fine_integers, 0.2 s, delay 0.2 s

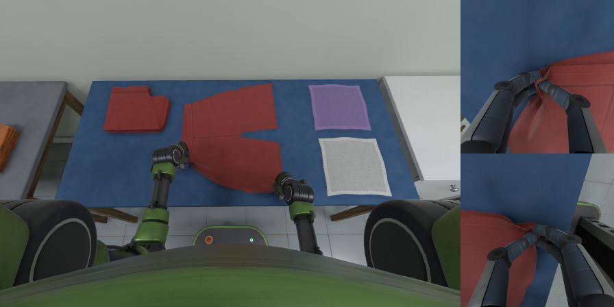R 326 -211 798, 0 0 -100, -98 -20 0, 0, tips 0 -7 144, 12 3 146, -12 2 146. L 457 209 801, 0 0 -100, 97 -23 0, 0, tips 0 11 144, 12 -2 147, -12 -4 146. Base. Head 0 66. Camera 90 0 1735, 41 0 -91, 0 -100 0
32562,-21089,79804,24283,-19902,-20,0,0,-739,14414,1152,332,14648,-1151,240,14577,45659,20872,80108,-24566,-19530,9,0,0,1051,14374,1152,-215,14663,-1152,-360,14645,0,0,0,12,11530

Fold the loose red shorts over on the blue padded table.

32084,-21090,81146,24271,-19911,-15,0,0,1884,12776,1151,-1947,13350,-1152,-1746,13396,45132,20779,81130,-24525,-19594,20,0,0,-1550,12840,1151,2080,13280,-1152,1857,13422,0,4,1,-14,11536
